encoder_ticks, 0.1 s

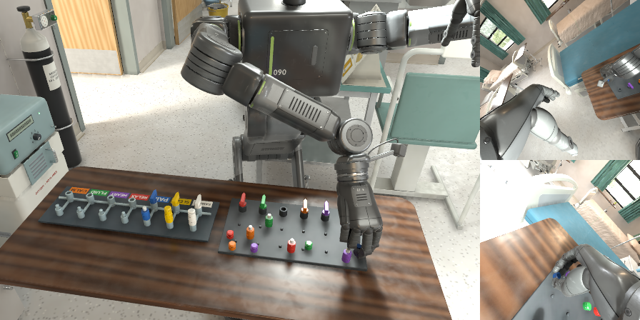R joints 103 4 -117 84 -118 60 -88, 545 53 894, 0 0 -100, 100 4 0, 9, tips 15 35 125, 24 58 126, 7 59 125, -10 40 66, -22 39 59. L joints 120 64 -65 121 95 -107 56, 354 269 1225, 0 0 -100, -100 0 0, 96, tips 15 12 123, 21 -106 124, 4 -106 125, -13 -107 122, -28 -104 102. Torso joints 285. Base. Camera 1052 -239 1476, -82 8 -57, 9 100 0
3217,2098,715,3009,708,2727,1049,9,15,35,125,24,58,126,7,59,125,-10,40,66,-22,39,59,3416,2782,1314,3421,3132,834,2686,96,15,12,123,21,-106,124,4,-106,125,-13,-107,122,-28,-104,102,285,0,0,2048

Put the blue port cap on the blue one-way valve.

3235,2104,725,3018,726,2737,1037,0,16,47,121,23,56,125,6,54,124,-10,40,64,-21,39,56,3416,2782,1314,3421,3132,834,2686,96,15,12,123,21,-106,124,4,-106,125,-13,-107,122,-28,-104,102,285,0,0,2048
